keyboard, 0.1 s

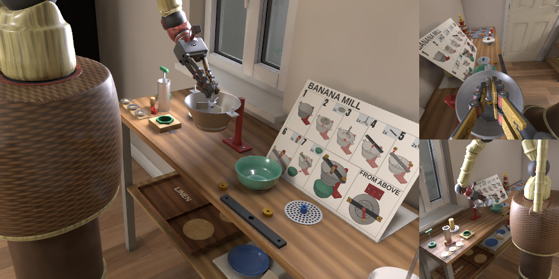R 27 434 1129, 47 57 -67, -82 1 -57, 11. Base. Camera 665, 2 48 88, 100 -5 0

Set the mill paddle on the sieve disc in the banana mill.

> f5 x11
